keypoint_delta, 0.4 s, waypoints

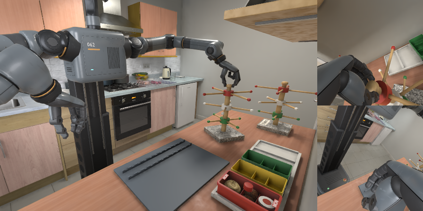R -264 216 437, 0 100 0, 29 0 96, 22, tips 17 28 123, 25 67 125, 6 66 125, -13 40 66. L 401 155 905, 4 100 3, -89 2 46, 23, tips 18 -28 123, 25 -68 124, 6 -67 124, -14 -43 57. Base. Camera 474, 0 30 95, 100 0 0

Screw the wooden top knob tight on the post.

R500500500502500504499500495t500499501i500501501m500499500r500500499 L500501499494500501505500502t500501500i500498500m500498500r500500500 B500500500
